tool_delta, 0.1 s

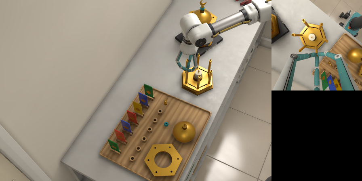R 147 1270 958, 0 100 0, -41 0 -91, 1, tips 0 -7 198, 7 4 199, -5 3 199. Base. Camera 2274, -7 83 55, 100 8 0

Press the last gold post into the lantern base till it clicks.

R500498508500500500499t500509497i486492494m513494495 B500500500
